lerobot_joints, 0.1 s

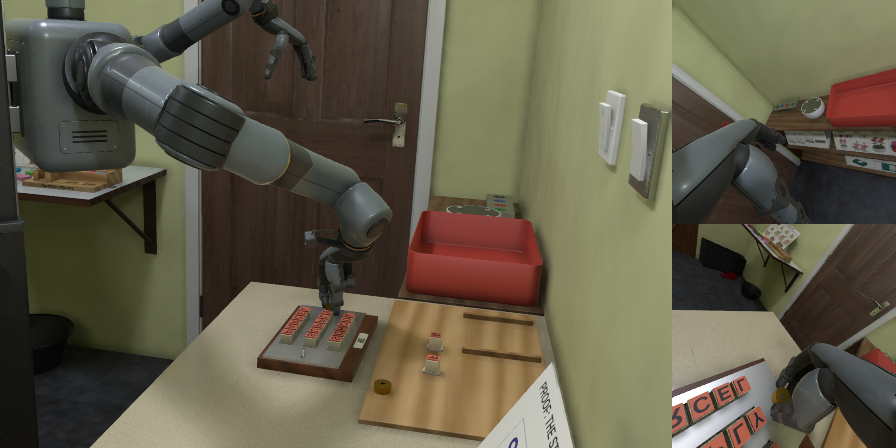R joints -4 84 -21 114 108 -48 -64, 410 -343 38, 0 -1 -100, 31 95 -1, 19, tips 16 29 123, 25 64 124, 6 64 125, -13 41 64. L joints 66 60 -37 116 62 -98 60, 587 148 414, 0 0 -100, -100 0 0, 96, tips 17 13 122, 29 -106 123, 6 -107 125, -18 -107 121. Torso joints 669. Camera -250 -1318 506, 54 80 -26, 83 -55 5
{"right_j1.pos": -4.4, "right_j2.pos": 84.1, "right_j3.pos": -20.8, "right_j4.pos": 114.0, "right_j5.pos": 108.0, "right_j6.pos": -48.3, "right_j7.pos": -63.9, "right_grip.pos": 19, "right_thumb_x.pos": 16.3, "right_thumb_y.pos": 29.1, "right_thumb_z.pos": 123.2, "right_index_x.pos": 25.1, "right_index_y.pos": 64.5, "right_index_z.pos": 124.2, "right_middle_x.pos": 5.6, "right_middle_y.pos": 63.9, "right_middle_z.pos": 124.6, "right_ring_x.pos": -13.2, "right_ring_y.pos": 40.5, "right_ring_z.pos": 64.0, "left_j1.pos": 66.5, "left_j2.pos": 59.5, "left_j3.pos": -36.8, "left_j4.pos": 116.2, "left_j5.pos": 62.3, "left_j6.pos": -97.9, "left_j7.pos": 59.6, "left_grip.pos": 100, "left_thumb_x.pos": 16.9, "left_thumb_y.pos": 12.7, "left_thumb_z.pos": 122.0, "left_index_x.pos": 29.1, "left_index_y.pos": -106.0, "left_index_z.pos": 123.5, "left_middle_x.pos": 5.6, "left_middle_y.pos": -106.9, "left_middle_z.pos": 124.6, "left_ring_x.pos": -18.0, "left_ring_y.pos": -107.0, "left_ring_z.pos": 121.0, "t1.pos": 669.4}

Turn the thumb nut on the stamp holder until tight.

{"right_j1.pos": -9.5, "right_j2.pos": 89.8, "right_j3.pos": -21.9, "right_j4.pos": 119.8, "right_j5.pos": 101.2, "right_j6.pos": -33.0, "right_j7.pos": -45.7, "right_grip.pos": 4, "right_thumb_x.pos": 18.3, "right_thumb_y.pos": 41.1, "right_thumb_z.pos": 120.2, "right_index_x.pos": 25.1, "right_index_y.pos": 58.5, "right_index_z.pos": 123.2, "right_middle_x.pos": 5.6, "right_middle_y.pos": 57.6, "right_middle_z.pos": 122.5, "right_ring_x.pos": -13.2, "right_ring_y.pos": 40.5, "right_ring_z.pos": 61.0, "left_j1.pos": 66.5, "left_j2.pos": 59.5, "left_j3.pos": -36.8, "left_j4.pos": 116.2, "left_j5.pos": 62.2, "left_j6.pos": -97.8, "left_j7.pos": 59.6, "left_grip.pos": 100, "left_thumb_x.pos": 16.9, "left_thumb_y.pos": 12.7, "left_thumb_z.pos": 122.0, "left_index_x.pos": 29.1, "left_index_y.pos": -106.0, "left_index_z.pos": 123.5, "left_middle_x.pos": 5.6, "left_middle_y.pos": -106.9, "left_middle_z.pos": 124.6, "left_ring_x.pos": -18.0, "left_ring_y.pos": -107.0, "left_ring_z.pos": 121.0, "t1.pos": 669.8}
